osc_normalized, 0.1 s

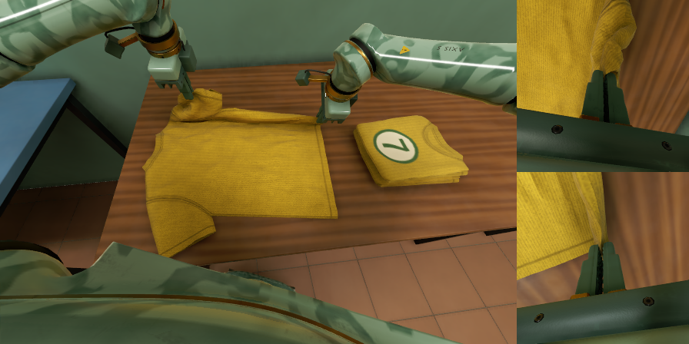R 616 -61 51, 30 7 -95, 93 19 31, 4. L 535 282 128, 20 5 -98, 96 21 21, 2. Base. Head 14 60. Camera 191 16 423, 48 12 -87, 24 -97 0

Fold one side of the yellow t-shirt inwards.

[-0.010, -0.002, -0.004, -0.010, -0.014, 0.000, 0.95, -0.029, -0.006, -0.004, 0.003, -0.011, 0.000, 0.96, 0.000, 0.000, 0.000, 0.000, 0.000]
